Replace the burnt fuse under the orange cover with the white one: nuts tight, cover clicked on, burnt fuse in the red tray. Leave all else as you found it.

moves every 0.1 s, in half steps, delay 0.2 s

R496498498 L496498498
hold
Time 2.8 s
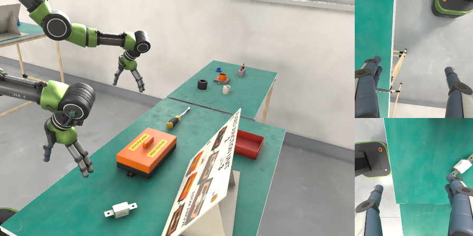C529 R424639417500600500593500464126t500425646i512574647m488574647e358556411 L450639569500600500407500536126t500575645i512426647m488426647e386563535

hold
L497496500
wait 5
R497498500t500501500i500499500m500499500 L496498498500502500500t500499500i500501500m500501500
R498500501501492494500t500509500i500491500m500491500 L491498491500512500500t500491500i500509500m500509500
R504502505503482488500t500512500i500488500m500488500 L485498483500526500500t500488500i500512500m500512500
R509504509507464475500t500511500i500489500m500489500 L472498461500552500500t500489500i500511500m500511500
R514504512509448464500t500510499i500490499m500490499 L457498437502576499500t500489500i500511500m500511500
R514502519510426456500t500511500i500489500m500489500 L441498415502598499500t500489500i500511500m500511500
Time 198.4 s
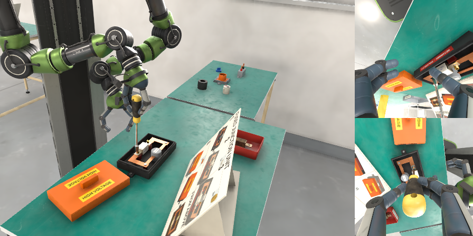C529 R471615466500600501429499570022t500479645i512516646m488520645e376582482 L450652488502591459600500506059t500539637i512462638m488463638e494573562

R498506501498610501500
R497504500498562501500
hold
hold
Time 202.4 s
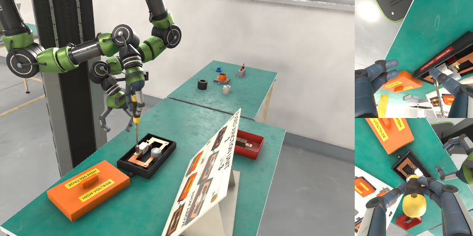C529 R471615466502600501465499594022t500479645i512516646m488520645e380582483 L450652488502591459600500506059t500539637i512462638m488463638e494573562

R497488500498476501500
R496490498501412502500
R495494496500370500500
R496496495500352500500
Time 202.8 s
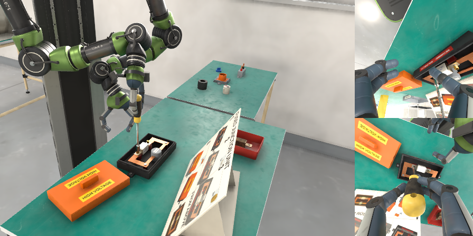C529 R471614466502600499505500600022t500479645i512516646m488520645e387580483 L450652488502591459600500506059t500539637i512462638m488463638e494573562

R499496496500346497500
R502498496499352496500
R505504496498394494500
R503512498499450496500
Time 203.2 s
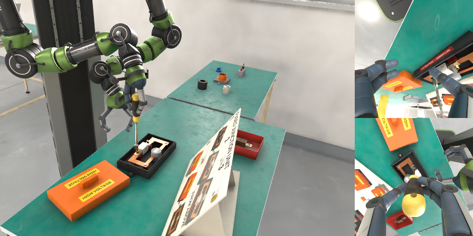C529 R470614466499600501433498574022t500479645i512516646m488520645e377582482 L450652488502591459600500506059t500539637i512462638m488463638e494573562

R498512501500528497500i500479491
R495508504502590499500
R494506505500632500500
R496506505499652498500
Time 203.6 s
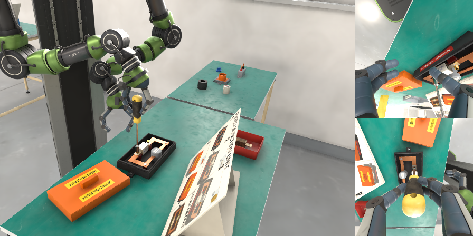C529 R471615465501600501410500543022t500479645i512516646m488520645e373583482 L450652488502591459600500506059t500539637i512462638m488463638e494573562

R498506504497658500500
R498504504497652500500
R498496501498610501500
R498488501498554501500
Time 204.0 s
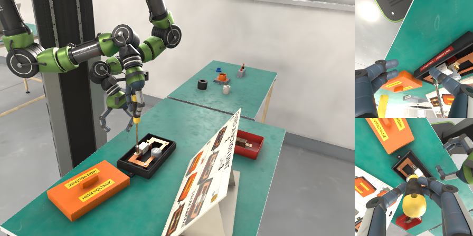C529 R471615466502600501465500594022t500479645i512516646m488520645e380582483 L450652488502591459600500506059t500539637i512462638m488463638e494573562

R499488498498476501500
R496490498500412500500
R495494496500370500500
R496496498500352500500
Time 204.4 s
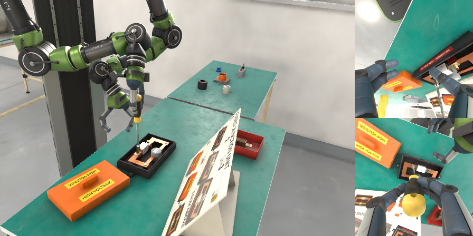C529 R471614466502600499505500600022t500479645i512516646m488520645e387580483 L450652488502591459600500506059t500539637i512462638m488463638e494573562

R499496496499346498500
R502498496499352496500
R505504496499394496500
R503512498499450496500
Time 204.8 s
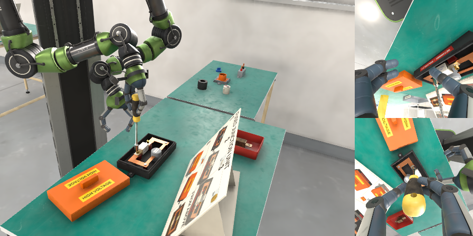C529 R470614466499600501433499574022t500479645i512516646m488520645e376582482 L450652488502591459600500506059t500539637i512462638m488463638e494573562

R498512501500528497500
R495510504502590499500
R494506505500632500500
R495506504499650498500
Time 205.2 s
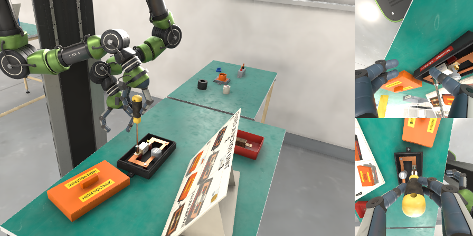C529 R471615465500600501410500543022t500479645i512516646m488520645e373583482 L450652488502591459600500506059t500539637i512462638m488463638e494573562

R498506504497658500500
R500504503497652500500
R500496503498610501500
R498488501498554501500
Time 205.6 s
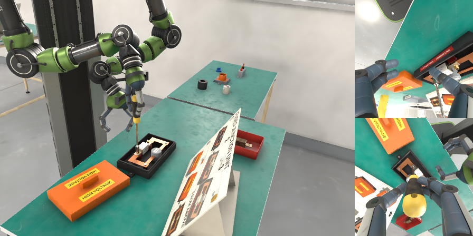C529 R471615466502600501465500594022t500479645i512516646m488520645e380582483 L450652488502591459600500506059t500539637i512462638m488463638e494573562

R497488500498476501500
R498490497500412500500
R495494496500370500500
R496496495499352498500
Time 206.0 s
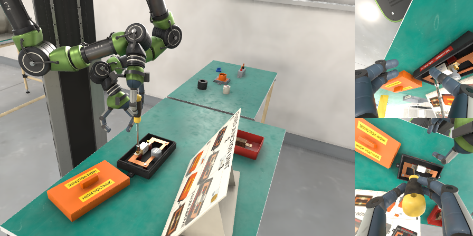C529 R471614466501600500505500600022t500479645i512516646m488520645e387580483 L450652488502591459600500506059t500539637i512462638m488463638e494573562

R499496496499346498500
R502498496499352496500
R505504496499394496500
R503512498499450496500
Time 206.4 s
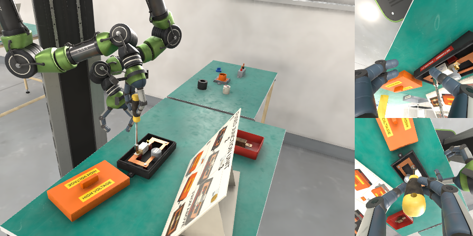C529 R470614466499600501433499574022t500479645i512516646m488520645e376582482 L450652488502591459600500506059t500539637i512462638m488463638e494573562

R498512501500528497500
R495508504502590499500
R494506505500632500500
R496506505499652498500
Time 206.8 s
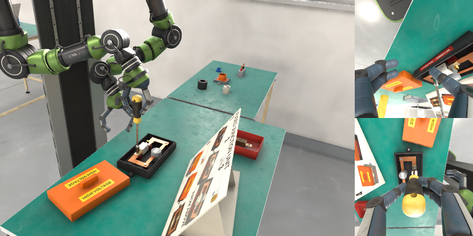C529 R471615465501600501410500543022t500479645i512516646m488520645e373583482 L450652488502591459600500506059t500539637i512462638m488463638e494573562

R498506504497658500500
R498506504497652500500
R498504501498610501500
R498504501498562501500
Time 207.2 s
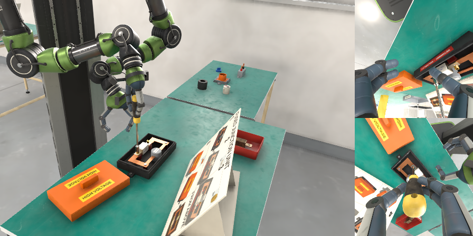C529 R471615466502600501465500594022t500479645i512516646m488520645e380582483 L450652488502591459600500506059t500539637i512462638m488463638e494573562

hold
hold
hold
hold
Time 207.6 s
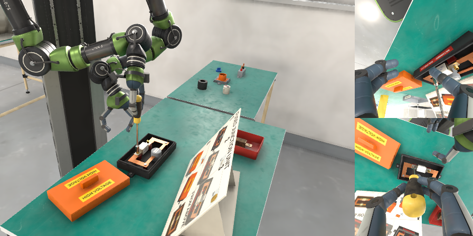C529 R471615466502600499512500599022t500479645i512516646m488520645e388580483 L450652488502591459600500506059t500539637i512462638m488463638e494573562

R497496500
R497488500500494500500
R499488498500452500500
R498490497502404499500
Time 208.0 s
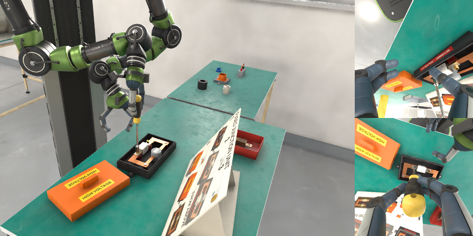C529 R471615466501600499512500599022t500479645i512516646m488520645e388580483 L450652488502591459600500506059t500539637i512462638m488463638e494573562

R498494497500368497500
R495496496500352497500
R498496497499346496500
R502498496499352496500
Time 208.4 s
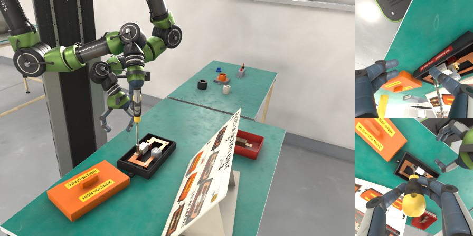C529 R471614466500600501471499596022t500479645i512516646m488520645e382581483 L450652488502591459600500506059t500539637i512462638m488463638e494573562

R505504496498394494500
R503512498499450496500
R498514501500528497500
R495510504500590500500
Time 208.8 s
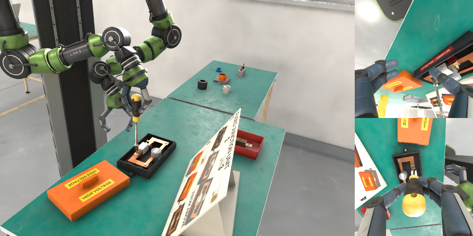C529 R471614465500600501410499544022t500479645i512516646m488520645e373583482 L450652488502591459600500506059t500539637i512462638m488463638e494573562

R494506505500632500500
R494506505500652500500
R498506504499658498500
R500504503497652500500
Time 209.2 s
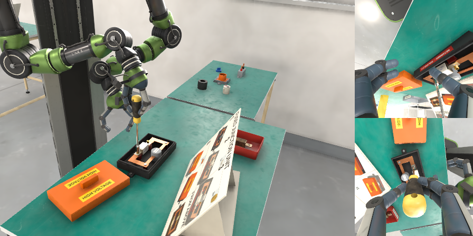C529 R471615466501600502429500570022t500479645i512516646m488520645e375583482 L450652488502591459600500506059t500539637i512462638m488463638e494573562

R498496501497610502500
R497488500497554502500
R497488500498476501500
R496490498500412500500
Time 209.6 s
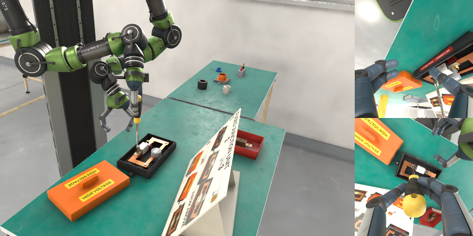C529 R471615466502600500502500600022t500479645i512516646m488520645e386581483 L450652488502591459600500506059t500539637i512462638m488463638e494573562

R496494498500368500500
R498496497500352500500
R499496496499346498500
R502498496499354496500
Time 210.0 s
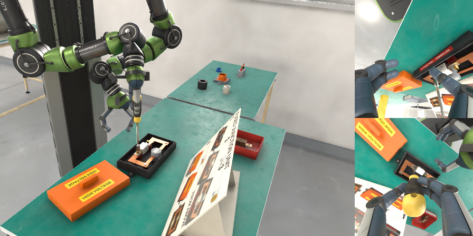C529 R471614466501600501471500596022t500479645i512516646m488520645e382582483 L450652488502591459600500506059t500539637i512462638m488463638e494573562

R505504496499394496500
R503512498501450494500
R498514501500526497500
R494510502502590499500
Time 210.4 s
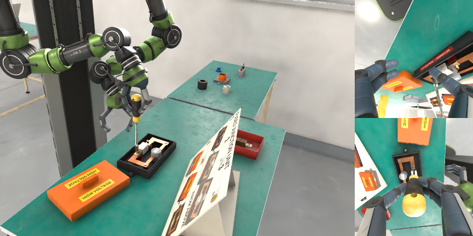C529 R471614465500600501411499545022t500479645i512516646m488520645e373583482 L450652488502591459600500506059t500539637i512462638m488463638e494573562

R492506506500632500500
R494506505500652500500
R498506504497658500500
R500504503498652501500
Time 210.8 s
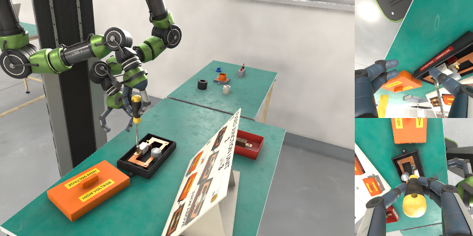C529 R471615466501600502428500570022t500479645i512516646m488520645e375583482 L450652488502591459600500506059t500539637i512462638m488463638e494573562

R500496503498610501500
R498488501498554501500
R497488500498476501500
R496490498498412501500
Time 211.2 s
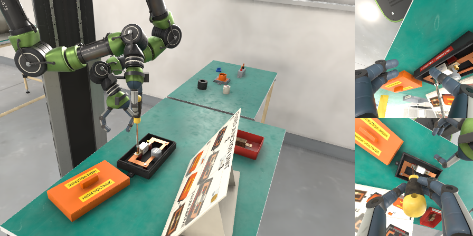C529 R471615466502600500502500600022t500479645i512516646m488520645e386581483 L450652488502591459600500506059t500539637i512462638m488463638e494573562

R495494496500370500500
R498496497500352500500
R499496496500346497500
R502498496499352496500
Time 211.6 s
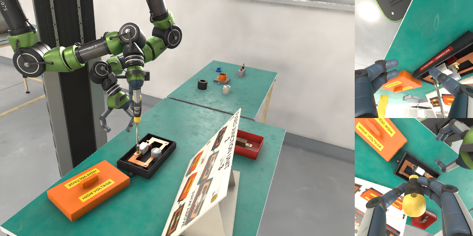C529 R471614466501600501471499596022t500479645i512516646m488520645e382582483 L450652488502591459600500506059t500539637i512462638m488463638e494573562

R505504496498394494500
R503512498499450496500
R498514501500528497500
R494510502502590499500
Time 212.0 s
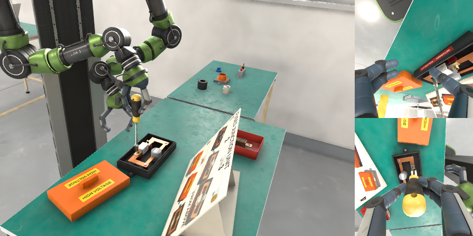C529 R471615465500600501410499544022t500479645i512516646m488520645e373583482 L450652488502591459600500506059t500539637i512462638m488463638e494573562

R494506505500632500500
R494506505500652500500
R498506504497658500500
R498504504497652500500
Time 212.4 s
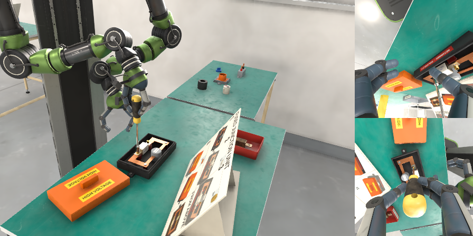C529 R471615466501600502429500570022t500479645i512516646m488520645e375583482 L450652488502591459600500506059t500539637i512462638m488463638e494573562

R500496503498610501500
R498488501498554501500
R497488500498476501500
R496490498500412500500
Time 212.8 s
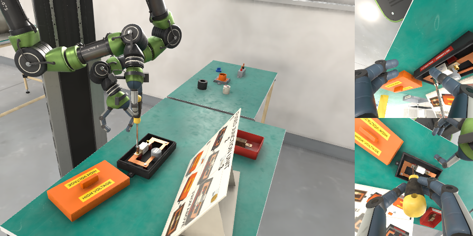C529 R471615466502600500502500600022t500479645i512516646m488520645e386581483 L450652488502591459600500506059t500539637i512462638m488463638e494573562

R495494496500370500500
R496496495500352500500
R499496496499346498500
R502498496499352496500
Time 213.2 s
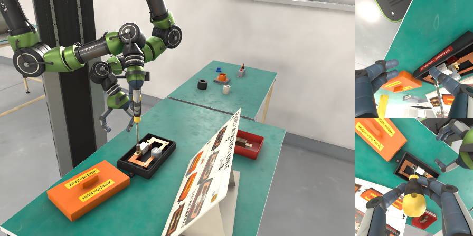C529 R471614466501600501471499596022t500479645i512516646m488520645e382582483 L450652488502591459600500506059t500539637i512462638m488463638e494573562

R505504496499394496500
R503512498501450494500i500480492m500475489
R498512501500528497500
R495510504502590499500
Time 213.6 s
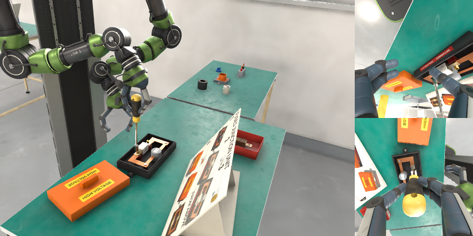C529 R471615465500600501410499545022t500479645i512516646m488520645e373583482 L450652488502591459600500506059t500539637i512462638m488463638e494573562

R494506505500632500500
R495506504499650498500
R498506504497658500500
R498504504497652500500
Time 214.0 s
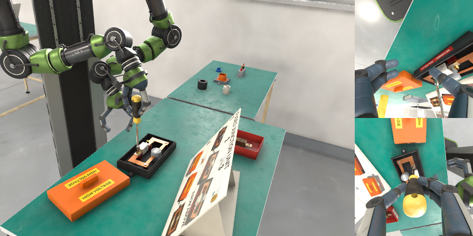C529 R471616466501600502429499570022t500479645i512516646m488520645e375583482 L450652488502591459600500506059t500539637i512462638m488463638e494573562

R498496501498610501500
R497488500498554501500
R497488500498476501500
R496490498498412501500
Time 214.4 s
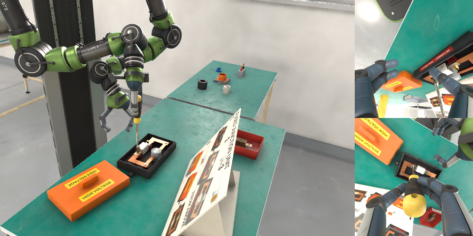C529 R471616466503600500502500600022t500479645i512516646m488520645e386581483 L450652488502591459600500506059t500539637i512462638m488463638e494573562

R496494498500370500500
R498496497500352500500
R499496496499346498500
R502498496499352496500
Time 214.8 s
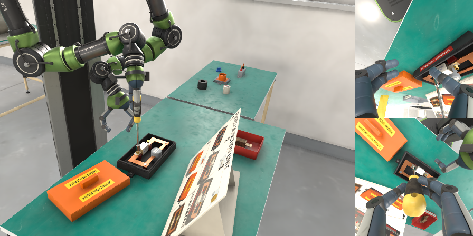C529 R471614466501600501471500596022t500479645i512516646m488520645e382582483 L450652488502591459600500506059t500539637i512462638m488463638e494573562

R505504496499394496500
R503512498501450494500
R498514501500528497500
R494510502502592499500
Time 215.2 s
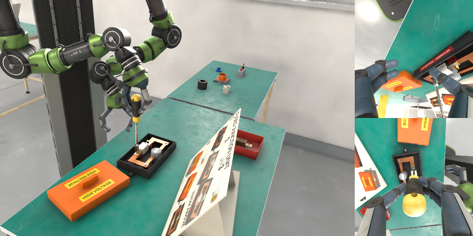C529 R471615465500600501410499544022t500479645i512516646m488520645e373583482 L450652488502591459600500506059t500539637i512462638m488463638e494573562

R494506505500632500500
R495506504498650501500
R498506504497658500500
R498506504497652500500
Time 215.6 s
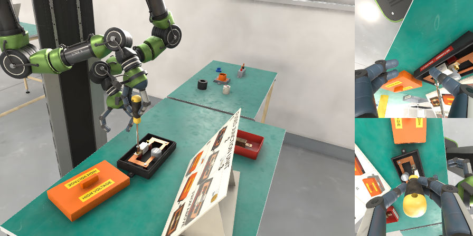C529 R471616466501600502429499570022t500479645i512516646m488520645e375583482 L450652488502591459600500506059t500539637i512462638m488463638e494573562

R498506501497610500500
R497504500498562501500
hold
hold
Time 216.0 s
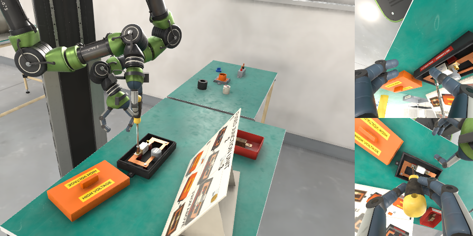C529 R471616466503600500502500600022t500479645i512516646m488520645e386581483 L450652488502591459600500506059t500539637i512462638m488463638e494573562

R496506501
hold
hold
R497496500
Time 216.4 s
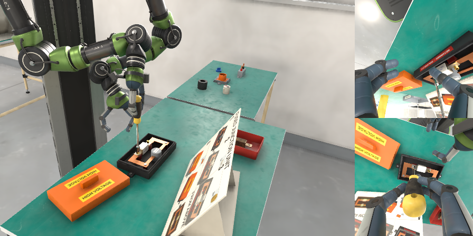C529 R471616466502600500512500599022t500479645i512516646m488520645e388580483 L450652488502591459600500506059t500539637i512462638m488463638e494573562

R497488500501494502500
R497488500501452502500
R499490498500404500500
R498494497499368498500
R496496495499352498500
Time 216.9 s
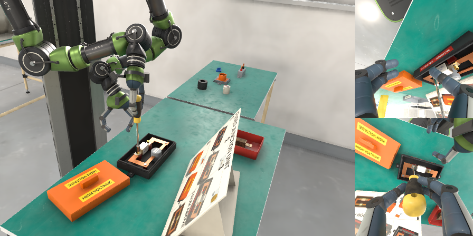C529 R471615466501600500506500600022t500479645i512516646m488520645e388580483 L450652488502591459600500506059t500539637i512462638m488463638e494573562

R498496497500346497500
R500498497499352496500
R503504498499394496500
R503514498499450496500
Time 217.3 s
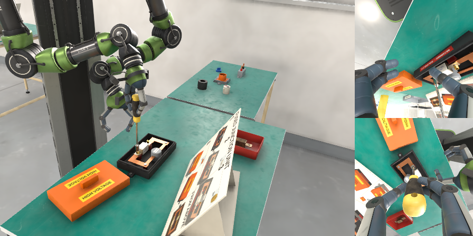C529 R471615466499600502433498574022t500479645i512516646m488520645e377582482 L450652488502591459600500506059t500539637i512462638m488463638e494573562

R500514500500528497500
R495510504502590499500
R494502505499632498500
R495498504499650498500
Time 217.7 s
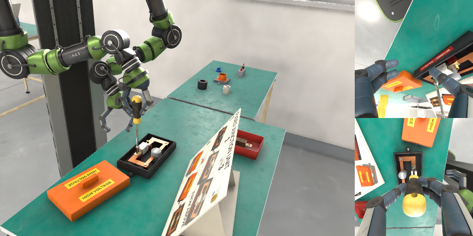C529 R471616465500600501410499543022t500479645i512516646m488520645e373583482 L450652488502591459600500506059t500539637i512462638m488463638e494573562

R498498504497656500500
R500496503497650500500
R500488503497608500500
R498480501498552501500
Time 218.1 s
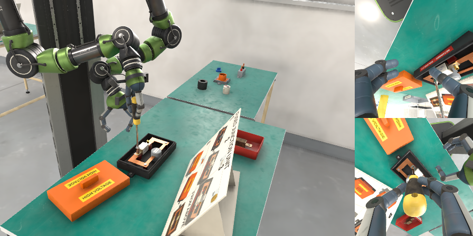C529 R470617466501600501466499594022t500479645i512516646m488520646e380582483 L450652488502591459600500506059t500539637i512462638m488463638e494573562

R497480500500474500500
R496486498500410500500
R495496496500368500500
R498496497500350500500
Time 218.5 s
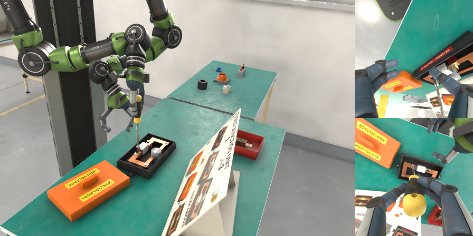C529 R471615466502600500505500600022t500479645i512516646m488520645e387580483 L450652488502591459600500506059t500539637i512462638m488463638e494573562

R500498497499346498500
R503498498498352497500
R505506496498394494500
R503512498499450496500
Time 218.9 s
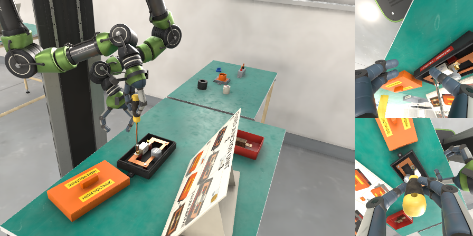C529 R471614466499600502433498574022t500479645i512516646m488520645e376582482 L450652488502591459600500506059t500539637i512462638m488463638e494573562

R498514501500528497500
R495508504502590499500
R494506505500632500500
R495506504500650500500
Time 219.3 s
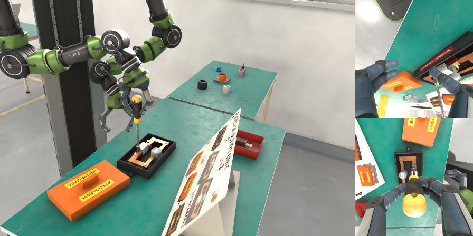C529 R472616465500600501410500543022t500479645i512516646m488520645e373583482 L450652488502591459600500506059t500539637i512462638m488463638e494573562

R498506504498658501500
R498504504498652501500
R497496502497610500500
R497488500498554501500
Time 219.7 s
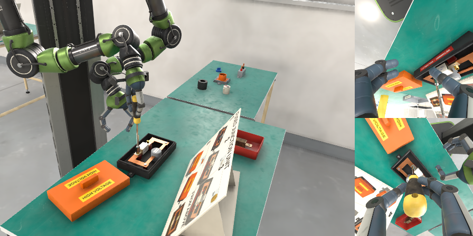C529 R471616466502600502465499594022t500479645i512516646m488520645e380582483 L450652488502591459600500506059t500539637i512462638m488463638e494573562

R497488500498476501500
R496490498498410501500
R495496496500368500500
R498496497500352500500
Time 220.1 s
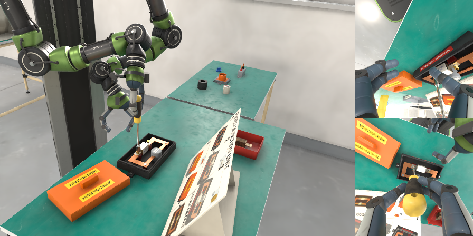C529 R471615466502600500505500600022t500479645i512516646m488520645e387580483 L450652488502591459600500506059t500539637i512462638m488463638e494573562

R499496496500346497500
R503496498499354496500
R503504498498394494500
R503512498499450496500
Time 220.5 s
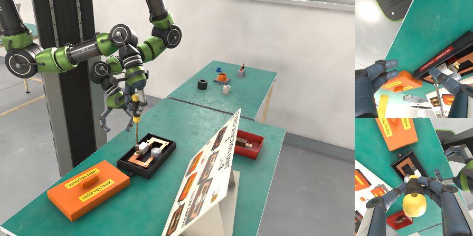C529 R471615466499600502433498574022t500479645i512516646m488520645e377582482 L450652488502591459600500506059t500539637i512462638m488463638e494573562

R498514501500526497500
R495510504502590499500
R494506505500632500500
R495506504500652500500
